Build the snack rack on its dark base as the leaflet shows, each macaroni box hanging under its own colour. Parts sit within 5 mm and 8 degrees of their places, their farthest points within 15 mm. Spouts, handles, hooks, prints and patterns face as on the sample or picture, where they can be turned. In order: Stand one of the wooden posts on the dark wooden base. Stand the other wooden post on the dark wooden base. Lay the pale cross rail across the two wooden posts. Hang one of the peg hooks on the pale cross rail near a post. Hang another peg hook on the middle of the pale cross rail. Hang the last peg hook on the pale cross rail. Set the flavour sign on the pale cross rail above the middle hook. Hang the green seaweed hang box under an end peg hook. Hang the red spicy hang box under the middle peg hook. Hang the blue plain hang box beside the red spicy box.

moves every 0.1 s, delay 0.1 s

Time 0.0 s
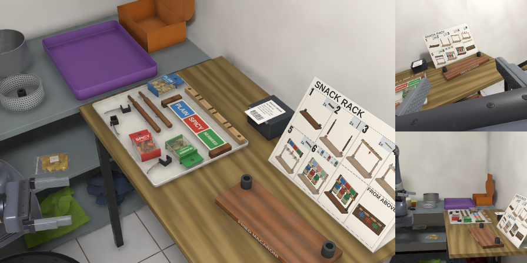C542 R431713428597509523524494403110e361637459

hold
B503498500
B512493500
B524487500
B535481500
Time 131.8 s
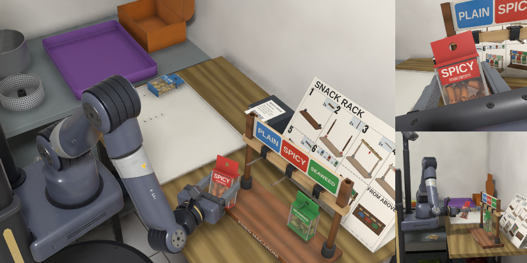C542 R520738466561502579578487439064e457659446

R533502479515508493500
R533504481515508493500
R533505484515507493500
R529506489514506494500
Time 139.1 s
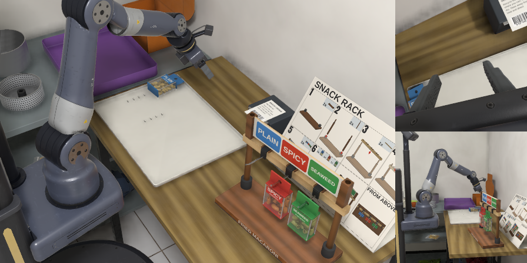C542 R505739591541587526547504412072e435643518

R462520533495494509500
R462520531494495508500
R461520530494495508500
R460521528494494508500
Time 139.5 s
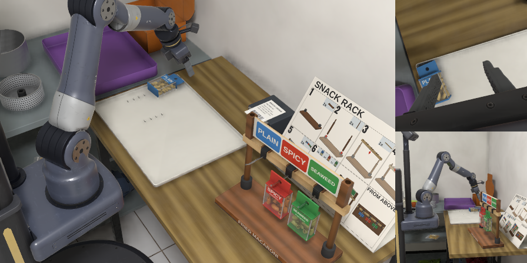C542 R488748606528594520553502415072e436648529

R459522526494494507500
R460523524494494506500
R465524520495495505500
R474524515496496504500
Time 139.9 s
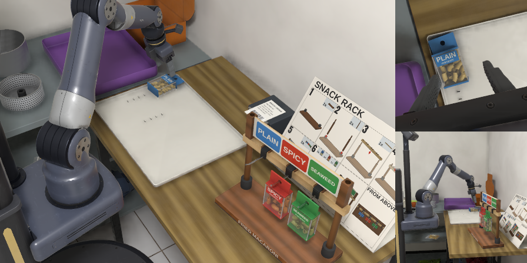C542 R470758618517598513560500420072e434655541

R485517509498498503500
hold
hold
hold
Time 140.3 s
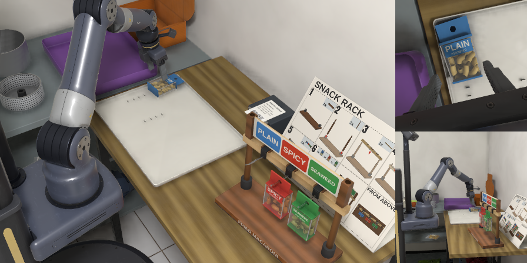C542 R465764621514598511562500422072e433660548

hold
hold
R501499497
hold
hold
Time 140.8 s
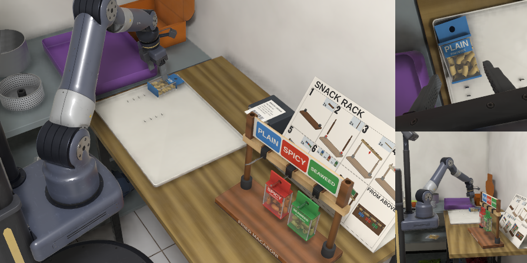C542 R465764621514598511562500422072e433660548

hold
R501511499
R502522500
R503525501
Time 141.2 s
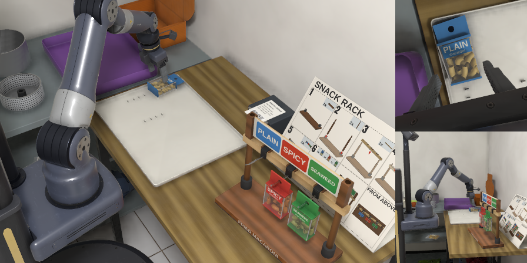C542 R465768621514598511562500422072e433660548

R503522501
R503518501
R502513501
R501506500
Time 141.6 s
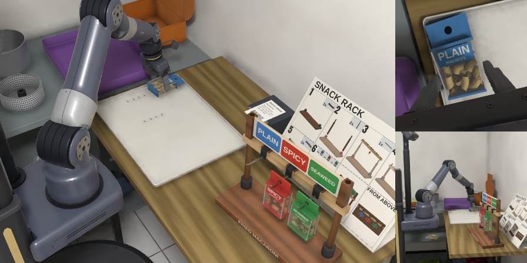C542 R466777622514598511562500422072e435665553

hold
hold
R500499499501500500497
hold
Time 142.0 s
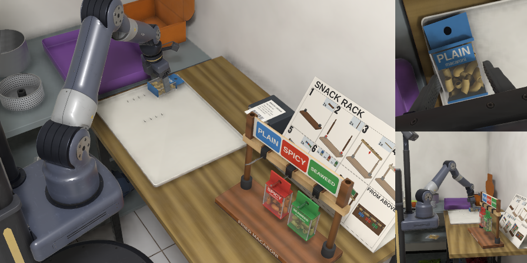C542 R467778622514598511562500422072e435667554

R500499498500500500497
hold
R500499499500500500497
hold
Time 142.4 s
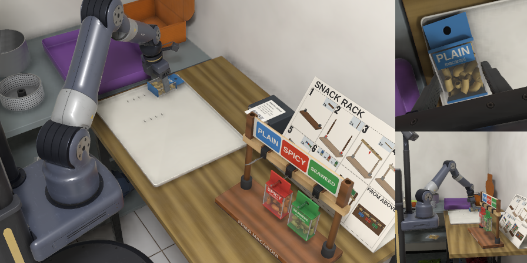C542 R467778622514598511562500422064e435666554

R500499499500500500497
hold
R499497499
R499489499
R500479499
R500471499
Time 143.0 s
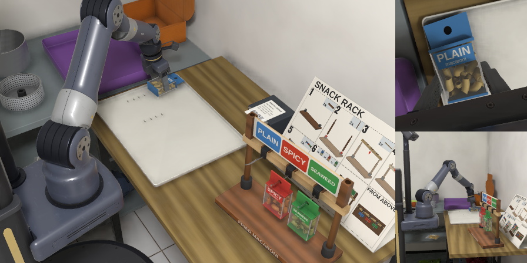C542 R466777622514598511562500422064e435666553

R500469499
R500479499
hold
hold
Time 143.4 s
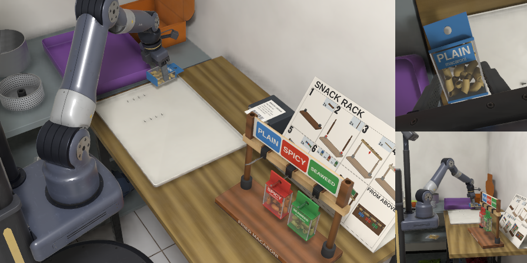C542 R466766622514598511562500422064e434661549

hold
R500499498
R503498491502500499500
R509497479506499497500
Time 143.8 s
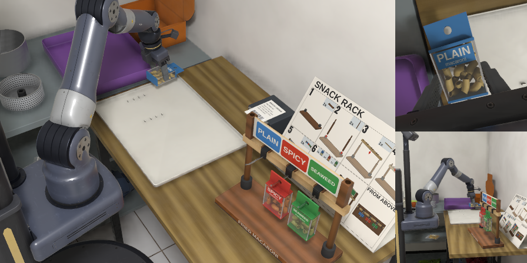C542 R467766622514598511562500422064e434661549

R517497467508499495500
R523499459509500493500
R526501456509500492500
R528501453509499491500
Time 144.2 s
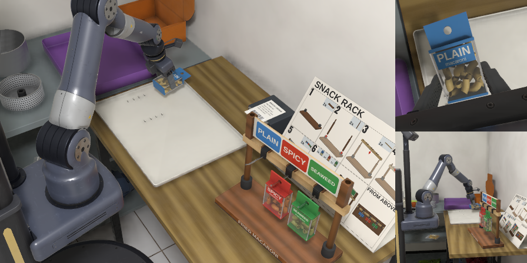C542 R475765607522595523563504423064e434653539

R528500453508498491500
R526500454507498492500
R525499454506498492500
R524498452506498491500
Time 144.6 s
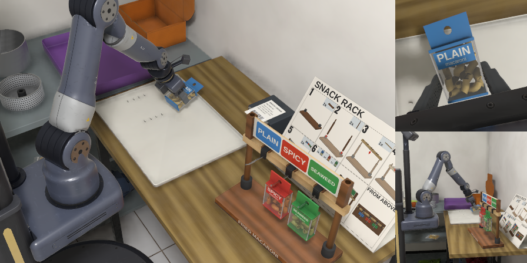C542 R486766587532588535566505425064e437647527

R522497452507498490500
R520496451507498490500
R518495451507497491500
R518493449508497490500
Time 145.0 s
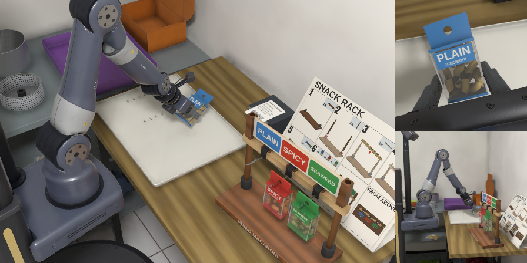C542 R495765567543579545569503428064e440644516

R515491450509497489500
R513489451509497489500
R512487451510498488500
R513485452512499488500
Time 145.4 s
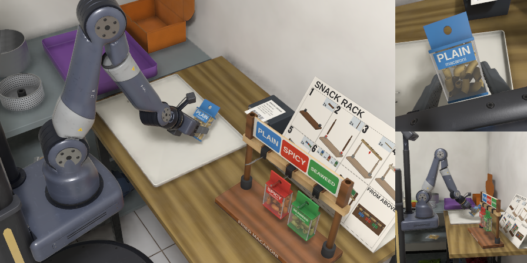C542 R501761545551564557573502432064e446643504

R513483452513500488500
R514482451514501488500
R514482451514502487500
R515483451513502487500
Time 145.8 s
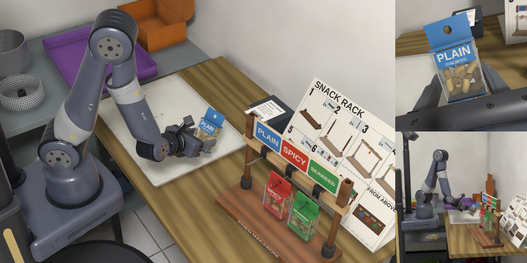C542 R507754524561542567573502432064e454645488

R514485450513503488500
R513487448512504489500
R512489447511504489500
R510491448510504489500
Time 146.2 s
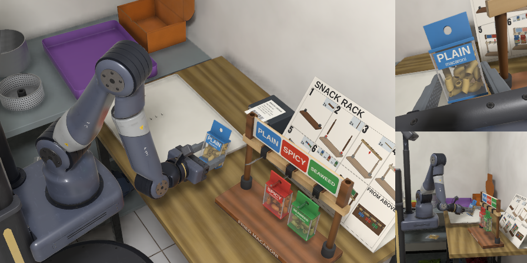C542 R512748501569517570571502429064e461652468

R509495448510504489500
R508497447509505489500
R513501451508505490500
R521504456508504490500
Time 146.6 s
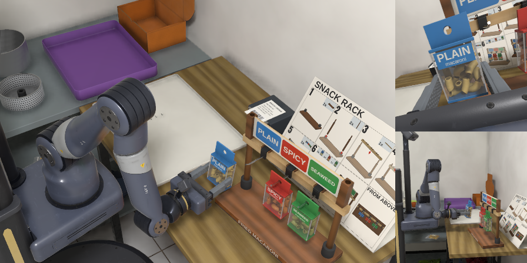C542 R516746478575496566566501425064e464663449

R525505473506503492500
R525503494504502495500
R518501506
hold
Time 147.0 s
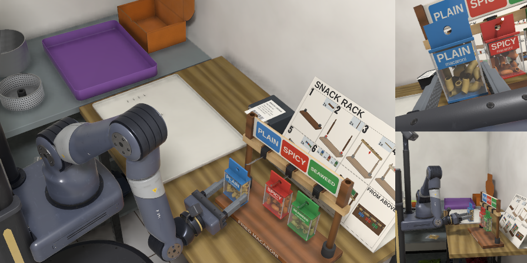C542 R526748469576483563564501423064e470673442

R501499502
hold
hold
hold
hold
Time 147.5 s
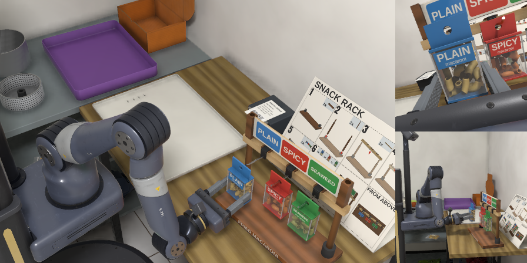C542 R527748470576483563564501423064e471674443

R499500502
hold
hold
hold
R504501504
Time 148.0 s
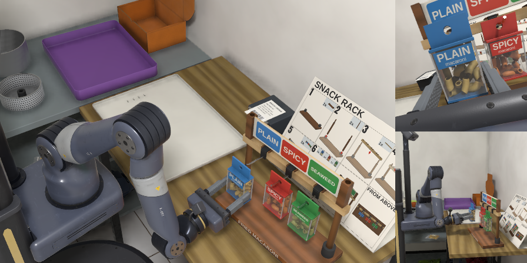C542 R527748471576483563564501423064e471674443

R507501507
R508501508
R507502506
R507503506
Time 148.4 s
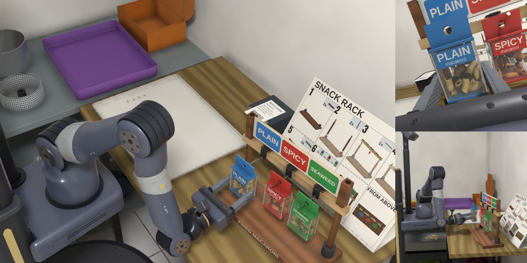C542 R530748473576483563564501423064e473674445

R507504507
R508503508
R510501508
R510501509
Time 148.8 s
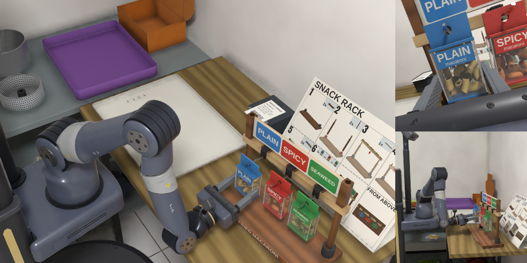C542 R534750476576483563564501423064e476676447

R509501508
R505503505
R502504502
hold
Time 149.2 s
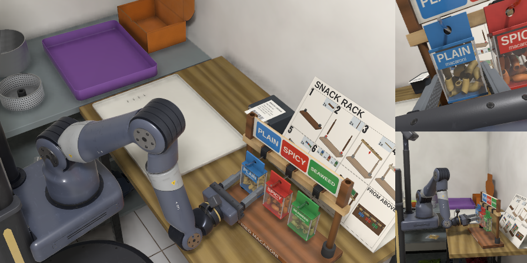C542 R537751479576483563564501423064e479677450

hold
hold
R499500500500500500511
hold
hold
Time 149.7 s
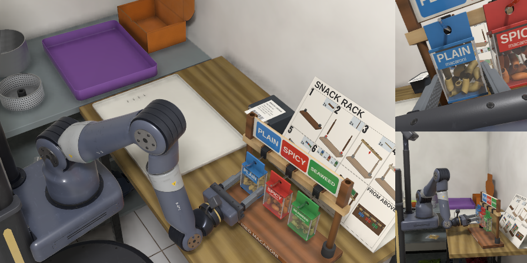C542 R537751479576483563564501423066e479678450

hold
R495498497
R486495489
R479492483
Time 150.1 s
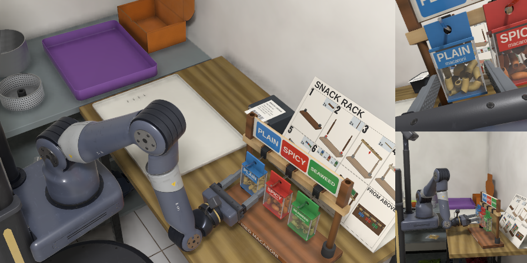C542 R537751478576483563564501423075e479678450

R475491480
R473487479500500500535
R471481477
R472479478
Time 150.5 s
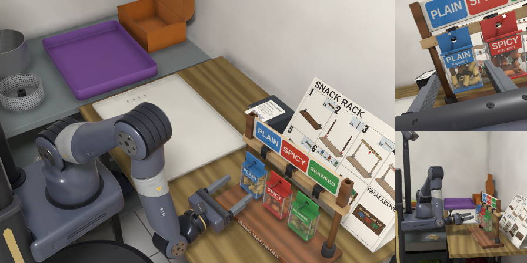C542 R526747469576483562563501423080e470673442

R476481481
R484487488
R493495496
hold
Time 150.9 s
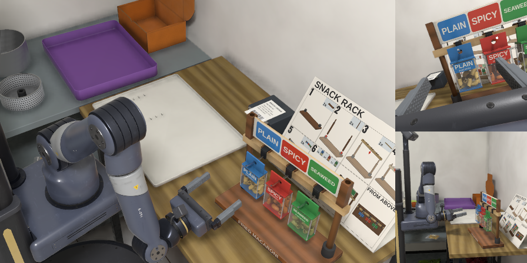C542 R516740461576483562563501423110e459667439

R500500501
hold
hold
hold
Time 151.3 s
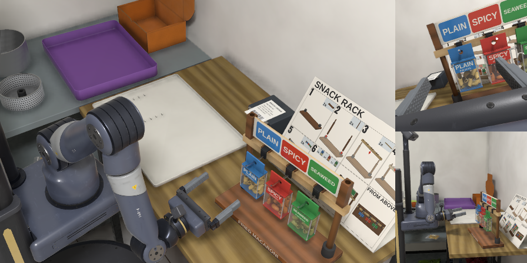C542 R516740461576483563564501423110e459666438

hold
hold
hold
hold
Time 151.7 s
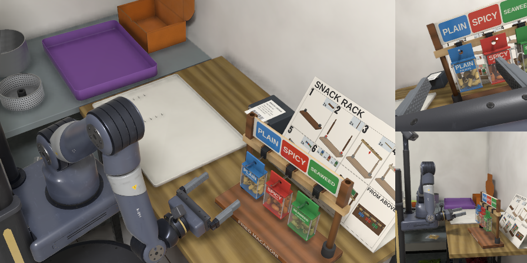C542 R516740461576483563564501423110e459666438

done
